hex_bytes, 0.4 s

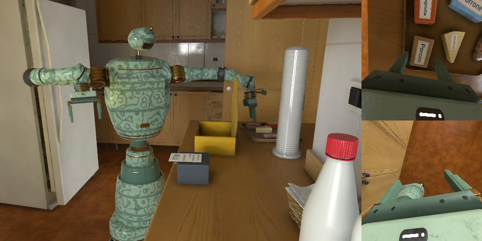R -430 300 1197, 14 94 -30, -91 1 -40, 110. L 422 383 1541, 17 98 -1, -6 0 -100, 66. Base. Camera 451, 0 25 97, 100 0 0

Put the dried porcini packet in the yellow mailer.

8008008008008008000007EC8039F0800800800666800800800
